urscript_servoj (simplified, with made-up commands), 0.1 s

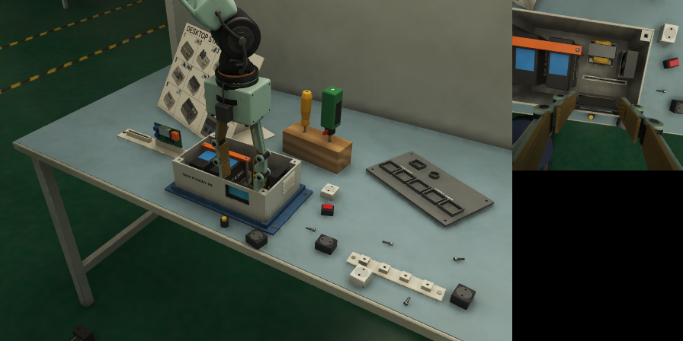R joints 40 50 92 0 38 -40, 683 -541 114, 0 0 -100, 0 -100 0, 85. Torso joints 187. Base. Camera -66 -1096 759, 68 47 -56, 55 -83 -2
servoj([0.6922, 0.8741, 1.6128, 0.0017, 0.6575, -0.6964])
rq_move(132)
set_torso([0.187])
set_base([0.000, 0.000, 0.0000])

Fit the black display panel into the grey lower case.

servoj([0.6921, 0.8791, 1.6137, 0.0016, 0.6510, -0.6962])
rq_move(140)
